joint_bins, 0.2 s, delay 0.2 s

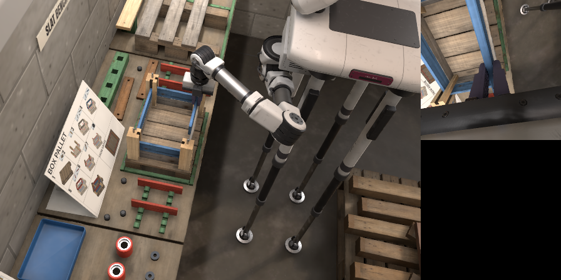R joints -104 102 67 133 65 98 57, 499 178 294, 0 0 -100, -100 0 0, 9. Torso joints 684. Base. Camera 413 1268 1583, 0 -59 -81, -98 -17 12

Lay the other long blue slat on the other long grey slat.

128 125 135 132 135 124 127 0 128 128 128 128
